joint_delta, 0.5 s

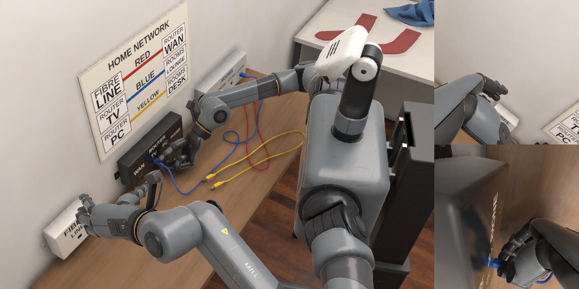R joints 8 64 -23 115 -104 40 -12, 530 -133 60, 73 68 -6, -12 4 -99, 5, tips 16 35 123, 24 57 125, 6 57 124, -14 42 56. L joints -44 91 66 136 98 -42 93, 493 246 367, 28 -82 -49, -91 -39 13, 96, tips 17 13 122, 29 -106 123, 6 -107 125, -18 -107 121. Torso joints 675. Base. Camera 188 758 1077, 14 -69 -71, -98 -19 0

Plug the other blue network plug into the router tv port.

R499499499503494497504495t506534484i498481492m500483491r500500500 L500499500500501499499500 B500500500
